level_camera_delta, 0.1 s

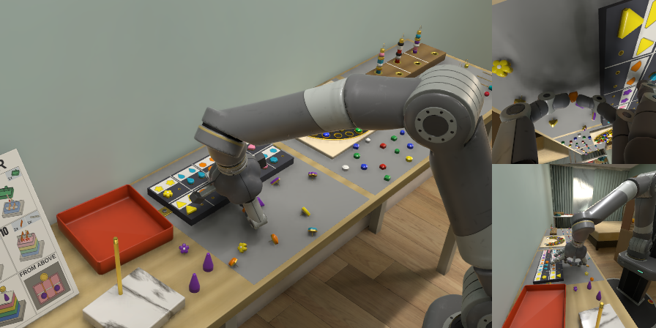R 44 916 1086, 20 92 34, -48 -21 85, 10, tips 0 -19 158, 30 114 166, 0 14 160, -30 114 166. Base. Camera 939, 3 59 81, 100 -5 0

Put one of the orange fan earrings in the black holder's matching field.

R494467503495491506490t500501499i500500500m500497499r500499500 B500500500
